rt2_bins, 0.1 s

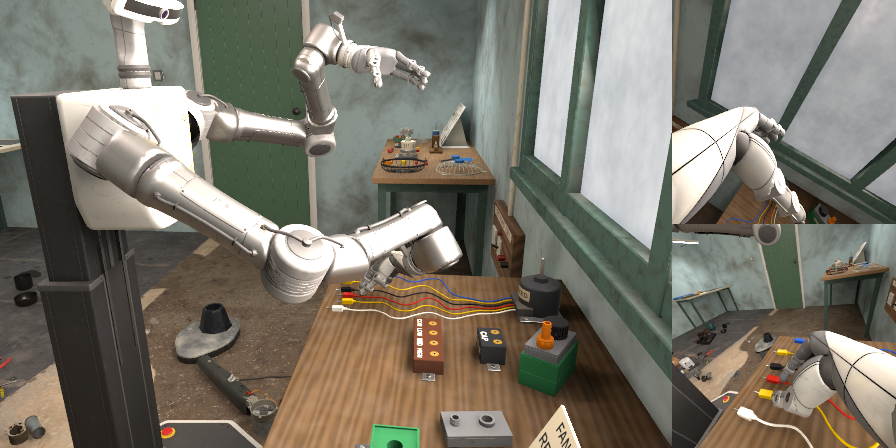R 535 -5 44, -71 2 -71, 4 100 0, 7, tips 16 34 134, 16 68 135, 7 47 81, -11 44 71. L 626 104 513, 41 -77 -49, -89 -46 -3, 104, tips 9 10 133, 25 -112 135, 7 -113 135, -11 -113 131. Base. Camera 508 -1086 547, -3 95 -30, 100 3 -2

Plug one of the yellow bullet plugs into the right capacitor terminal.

0 120 128 123 128 128 128 236 128 128 128 128 128 128 128 128 128 128 128 128 128 128 128 128 128 128 0 128 128 128 128 128 128 128 128 128 128 128 128 128 128 128
